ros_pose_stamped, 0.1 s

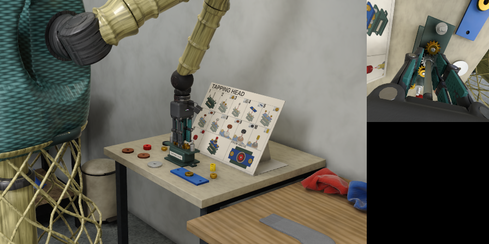R 543 -164 98, 1 0 -100, -99 11 -1, 28. Base. Camera -811 -1478 708, 69 67 -28, 70 -72 1
pose: {position: {x: 0.5431, y: -0.1637, z: 0.0984}, orientation: {x: -0.668, y: 0.744, z: -0.003, w: 0.003}}
gripper: {position: 0.0282}
base: {forward: 0.0000, left: 0.0000, turn_left: 0.000}

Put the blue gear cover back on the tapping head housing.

pose: {position: {x: 0.5426, y: -0.1633, z: 0.1121}, orientation: {x: -0.668, y: 0.744, z: -0.003, w: 0.003}}
